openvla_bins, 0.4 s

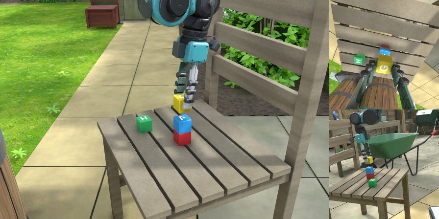R 51 -30 826, -13 91 40, 40 41 -82, 39. Camera 920, -2 -89 -45

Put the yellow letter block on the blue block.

128 129 130 128 128 128 63
